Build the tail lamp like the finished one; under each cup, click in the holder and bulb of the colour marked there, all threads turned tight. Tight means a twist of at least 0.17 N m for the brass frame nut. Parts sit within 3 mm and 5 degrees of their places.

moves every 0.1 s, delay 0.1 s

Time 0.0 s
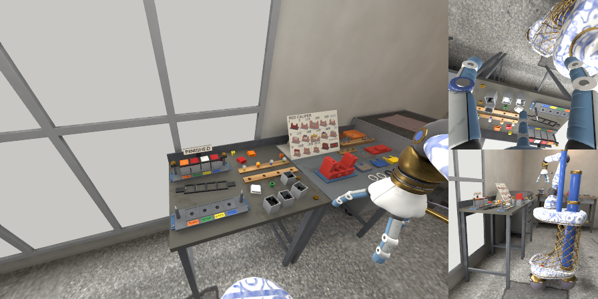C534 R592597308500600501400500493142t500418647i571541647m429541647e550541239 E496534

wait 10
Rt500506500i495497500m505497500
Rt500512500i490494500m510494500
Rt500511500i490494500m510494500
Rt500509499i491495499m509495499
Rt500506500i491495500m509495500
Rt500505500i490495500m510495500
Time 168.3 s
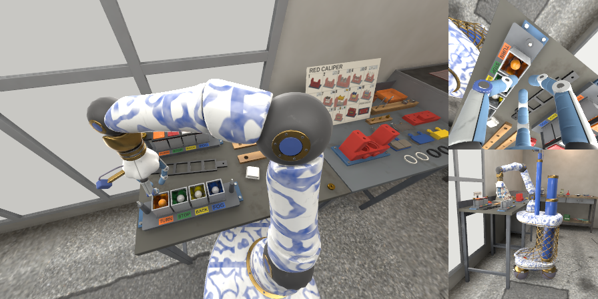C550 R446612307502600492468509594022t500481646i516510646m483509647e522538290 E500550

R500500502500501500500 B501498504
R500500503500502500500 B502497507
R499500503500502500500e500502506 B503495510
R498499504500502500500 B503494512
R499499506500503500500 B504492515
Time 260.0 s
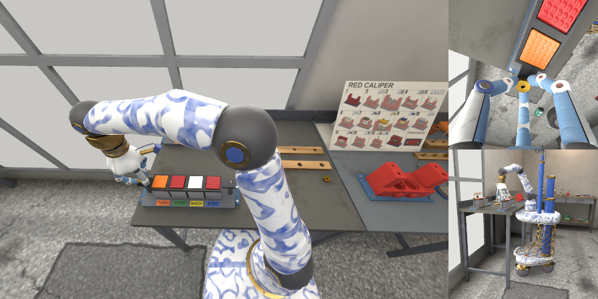C550 R430617315499600498477498403018t500483646i515508646m486510646e507543291 E500550

R501499500500555499500
R501499500500555500500
R501499500500554500500
R501499500500554500500
R500499500500555499500i479491488m519485487
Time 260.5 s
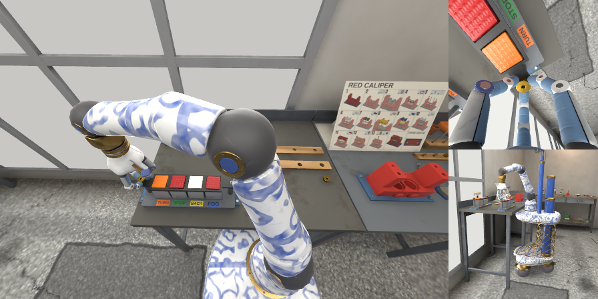C550 R430617315499600498403499474018t500483646i515508646m486510646e505542286 E500550

R501498500500555499500
R501499500500554500500
R501499500501554500500
R501498500500554500500
R501498500500554500500
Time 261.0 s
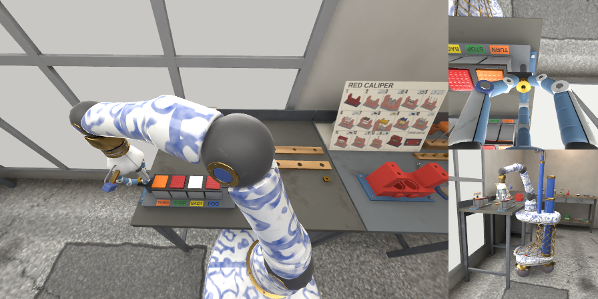C550 R430617315499600499425500566018t500483646i515509646m485510646e504541283 E500550

R501499500500554500500
R501499500500555500500
R501498500500554500500
R501498500500554499500
R501498500500554499500
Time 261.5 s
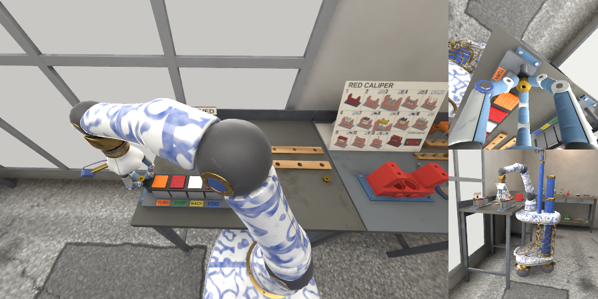C550 R430617315499600498502502600018t500483646i515509646m486509646e503541281 E500550

R501498500500554500500
R501498500501555500500
R501498500501554500500
R501498500500555500500e496501491
R501498500500555500500
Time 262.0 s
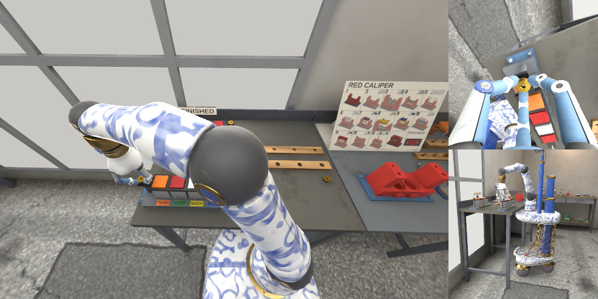C550 R430617315499600499584501554018t500483646i515509646m485509646e501541278 E500550

R501498500500555500500
R501498500500550500500
R501498500500532500500
hold
R501498500500502500500t500513493i483493490m517488489
